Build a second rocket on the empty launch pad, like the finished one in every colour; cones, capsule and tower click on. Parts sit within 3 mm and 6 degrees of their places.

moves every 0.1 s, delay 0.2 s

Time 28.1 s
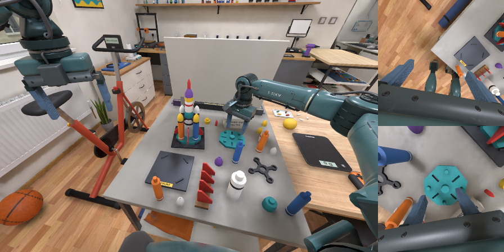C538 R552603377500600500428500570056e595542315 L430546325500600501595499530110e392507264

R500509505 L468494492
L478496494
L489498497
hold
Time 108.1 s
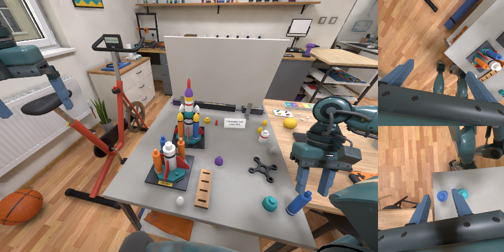C538 R579591297497591458400501509046e628534262 L412542320500600501595500530110e383508254

R500519500
R500510500
hold
R500500500
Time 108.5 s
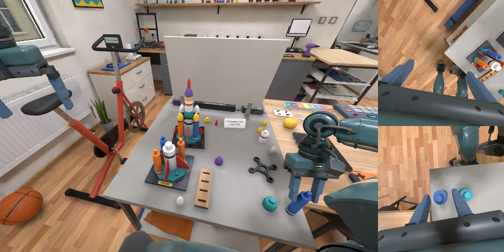C538 R579601297497591458400501509046e628534265 L412542320500600501595500530110e383508254

R500500500501500500460
R500500500501500500460
R500500500500500500460
R500500500500500500466
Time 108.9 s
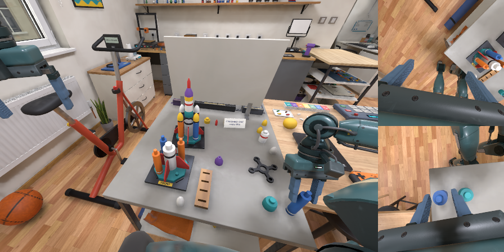C538 R579601297497591459400501509035e628534264 L412542321500600501595500530110e383508254

hold
hold
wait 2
R499486501
R495472502
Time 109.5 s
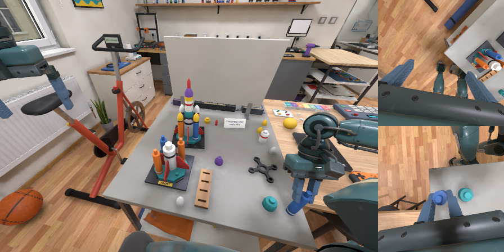C538 R579601297497591459400501509025e628534265 L412542321500600501595500530110e383508254

R481465506500497500500
R467465511499495500500
R454475515499494500500
R445486518499493500500
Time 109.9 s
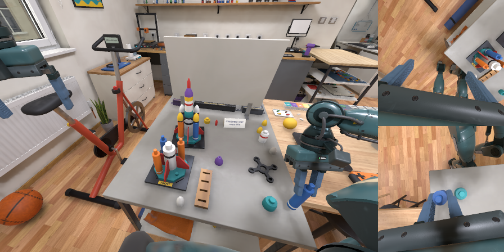C538 R575591299497591460400500507025e628535267 L412542321500600501595500530110e383508254

R442492519500493500500
R441494520500493500500e456512563
R441497519500493500500e452508556
R441499519501493501500e450502548
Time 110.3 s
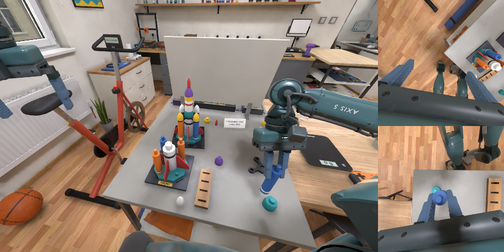C538 R553583306502591458400501497025e617543293 L412542320500600501595500530110e383508254

R441502519500494501500e448495541
R442505520500494500500e444488536
R442508520501493500500e441489530
R442510520501493501500e442491523
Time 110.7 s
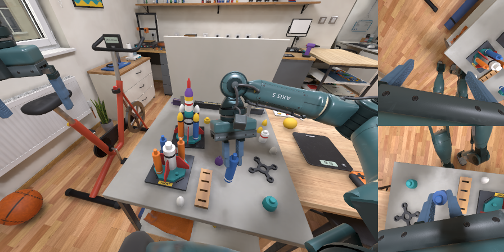C538 R527582315506591458401501487025e594543315 L412542320500600501595500530110e383508254

R444511519501494501500e442495517
R449511518501494501500e445501511
R460511514500495501500e456502506
R474510509e472502502
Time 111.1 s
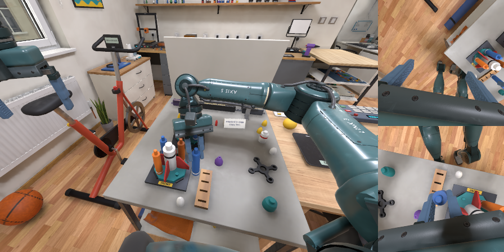C538 R501586323511591459403501476025e567540326 L412542321500600501595500530110e383508254

R488507505501499501500e486503501
hold
R500501501
hold
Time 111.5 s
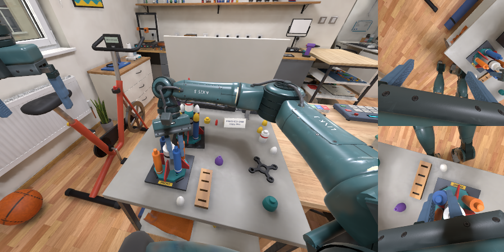C538 R489589327513591460404501472025e553540328 L412541321500600501595500530110e383507254

hold
R499501499
R499503497
R499504496500500501500
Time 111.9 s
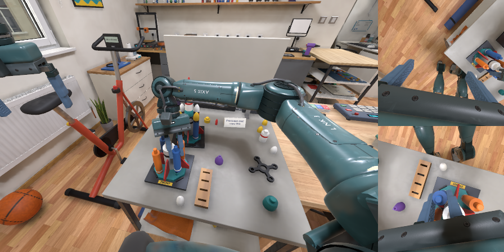C538 R489589328512591460404500472025e554540328 L412541320500600501595500530110e383507254

R499504497
R499503499
R499504500
R500505500
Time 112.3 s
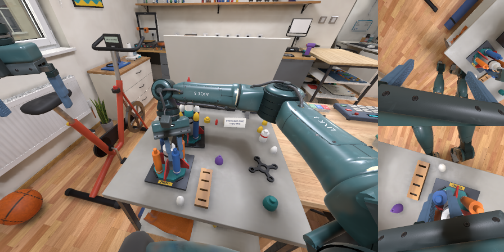C538 R488591326511591460404500472025e554541328 L412541320500600501595500530110e383507254

R500505500
R500504500
R500504500
R500504500
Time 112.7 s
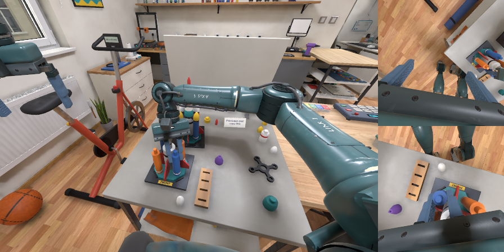C538 R488593326511591460404500472025e554542328 L412541320500600501595500530110e383507254

R500504500
R500503500
hold
hold
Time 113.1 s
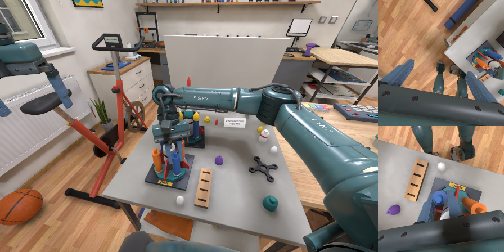C538 R488594326511591460404500472025e554542328 L412541321500600501595500530110e383507254

R500501500500500500513
hold
hold
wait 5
R500495500
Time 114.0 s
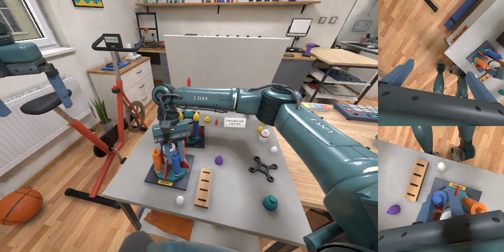C538 R488594326512591460404500472033e553543328 L412541320500600501595500530110e383507254

R500483500
R499468504
R498456511e493469500
R507461515501503500500e503460498
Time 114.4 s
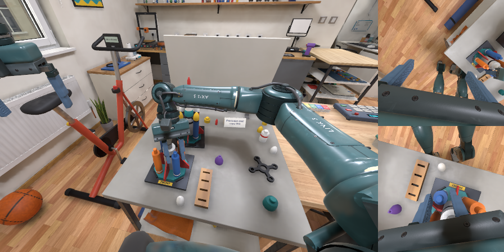C538 R488591326512591460404500472038e554541328 L412541320500600501595500530110e383507254

R528480515504509501500e533471495
R546501512506514502500e554491493
R553515507507516501500
R552523503507517501500
